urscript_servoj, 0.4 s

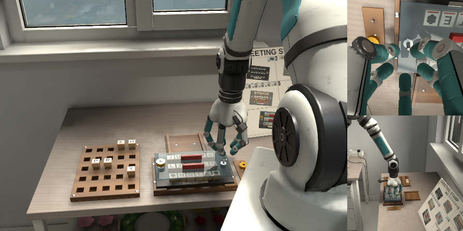R joints 61 35 117 1 28 -41, 281 -401 825, 1 0 -100, 93 -36 1, 34, tips 0 -25 146, 23 -8 147, 15 20 146, -15 20 146, -24 -8 147. Torso joints 682. Base. Camera 100 367 1350, 35 -80 -48, -92 -40 -1
servoj([1.0721, 0.6083, 2.0491, 0.0182, 0.4836, -0.7218])
rq_move(200)
set_thumb([0.000, -0.025, 0.146])
set_index([0.023, -0.008, 0.147])
set_middle([0.015, 0.020, 0.146])
set_ring([-0.015, 0.020, 0.146])
set_little([-0.024, -0.008, 0.147])
set_torso([0.682])
set_base([0.000, 0.000, 0.0000])

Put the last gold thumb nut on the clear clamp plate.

servoj([1.1965, 0.6758, 2.0092, 0.0000, 0.4574, -1.4769])
set_thumb([0.000, -0.025, 0.147])
set_index([0.024, -0.008, 0.147])
set_ring([-0.015, 0.020, 0.147])
